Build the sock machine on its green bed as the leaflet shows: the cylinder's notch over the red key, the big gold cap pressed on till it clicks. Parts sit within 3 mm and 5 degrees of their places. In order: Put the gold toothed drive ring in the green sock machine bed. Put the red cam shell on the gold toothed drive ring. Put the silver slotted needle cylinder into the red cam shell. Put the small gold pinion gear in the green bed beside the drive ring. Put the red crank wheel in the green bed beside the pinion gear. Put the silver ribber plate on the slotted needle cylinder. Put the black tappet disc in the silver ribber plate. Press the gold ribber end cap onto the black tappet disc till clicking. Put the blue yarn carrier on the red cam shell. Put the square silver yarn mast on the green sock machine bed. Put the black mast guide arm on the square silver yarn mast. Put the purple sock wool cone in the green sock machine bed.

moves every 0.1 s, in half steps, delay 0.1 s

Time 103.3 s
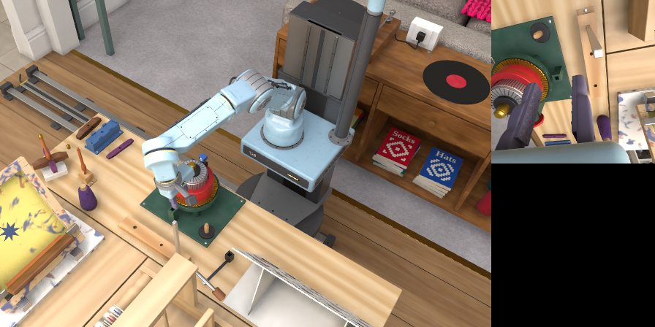C550 R465792444517598490445501416035e514740510

R490516446488500486500
R497512470492500492500
R500506488
hold
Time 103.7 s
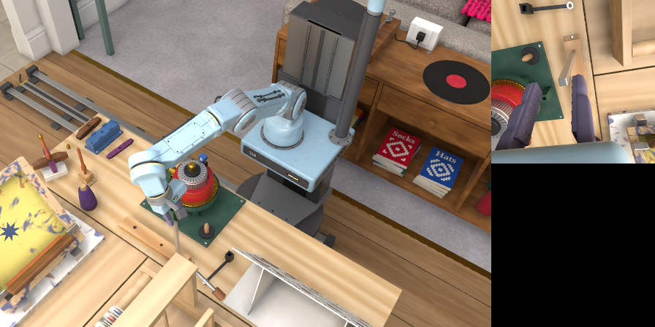C550 R463794434526595483445500416035e504753504

hold
hold
hold
R496516508
R494530516500502500500
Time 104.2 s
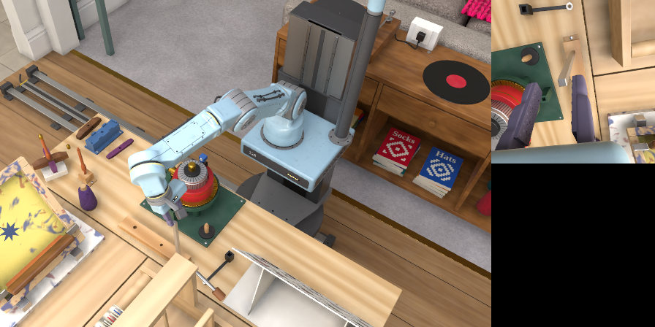C550 R463795435526595483445500416035e504752504

R498536514
R502534508
R506530502
R508522502
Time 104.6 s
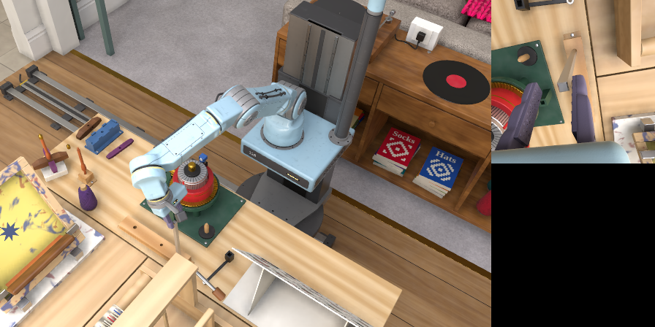C550 R462802437526595482445500417035e505750505

R506510500
R502502500
hold
R502500500500500500465
hold
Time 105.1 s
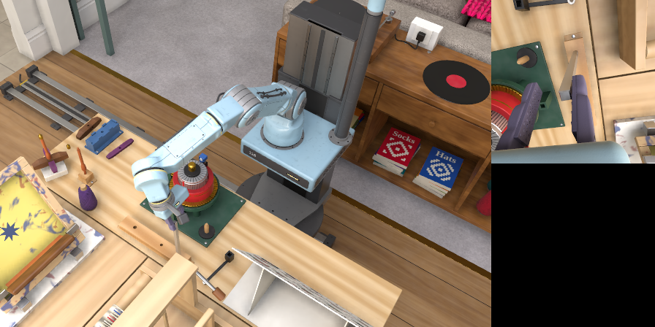C550 R463804437526595482445500417035e506750505

R500500500
hold
hold
hold
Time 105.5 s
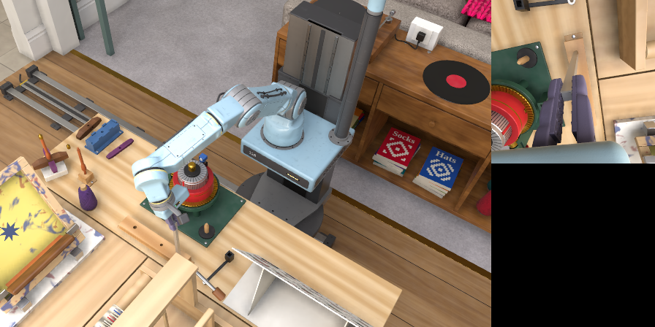C550 R464804437526595482445500417009e506750505

hold
hold
R500484500
R500464500
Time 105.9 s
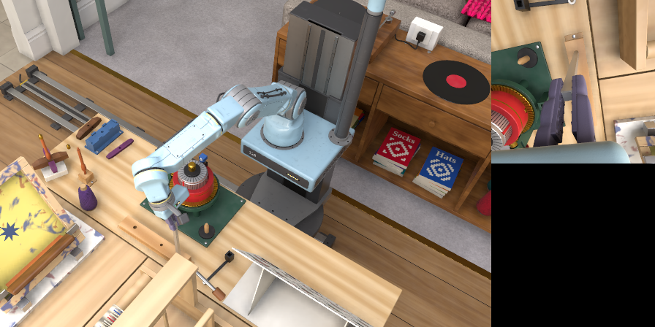C550 R464804437526595483445500417009e506750505

R498450504
R496446512
R491442538
R488438568
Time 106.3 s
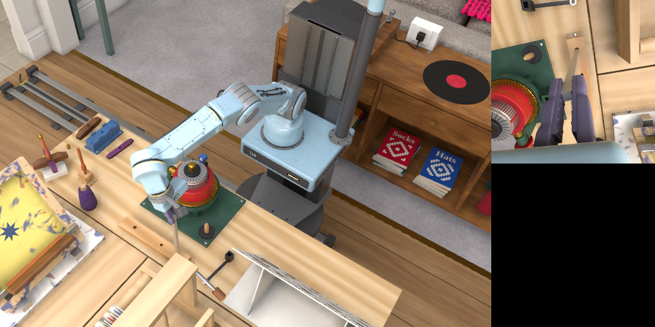C550 R463795438526595482445500417009e506748507

R483446590
R479460601500500498500
R477482607
R479500605500502498500
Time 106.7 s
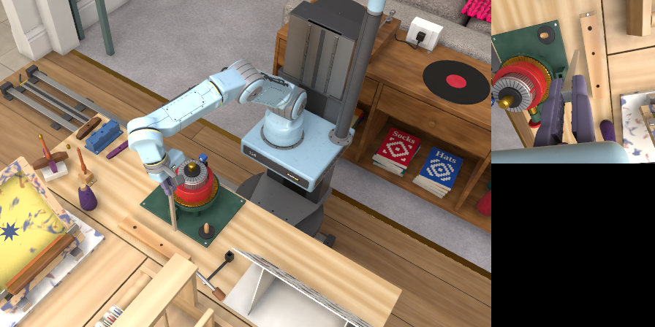C550 R460784456526595482445499417009e508736518

R486512582
R490516554
R495512524
R498504508
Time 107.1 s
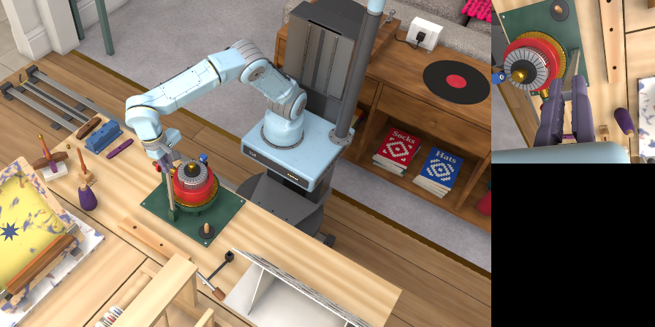C550 R456785474527595481444500417009e510728528

hold
hold
R498508502502500498500
R496516504
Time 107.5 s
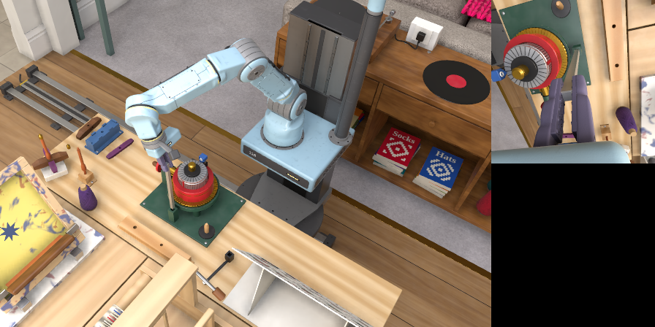C550 R456786475527595482444500417009e510728529

R496520502
R500518500
R500522500e502504488
R500526500
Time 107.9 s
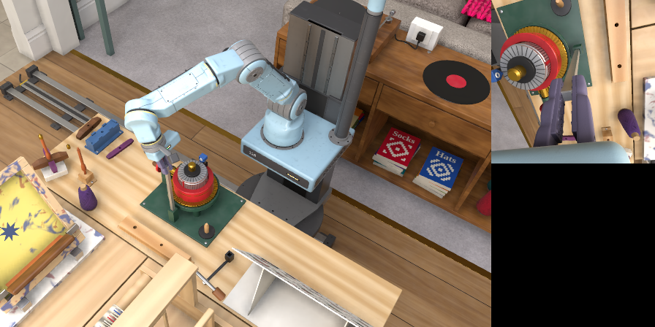C550 R455790475527595483444501417009e509729528

R500532500
R500532500
R500526500
R500518500
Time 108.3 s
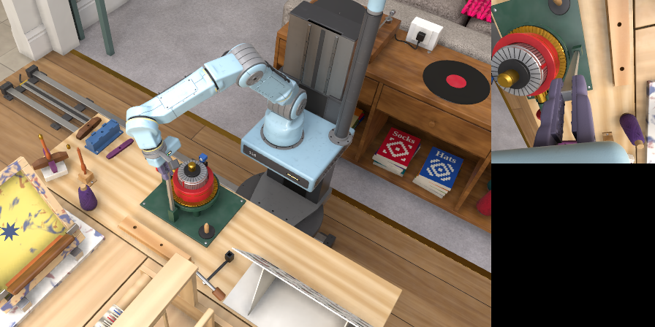C550 R455797475528595483444501417009e509730526

R500508502
hold
R500504500
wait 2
R500502500
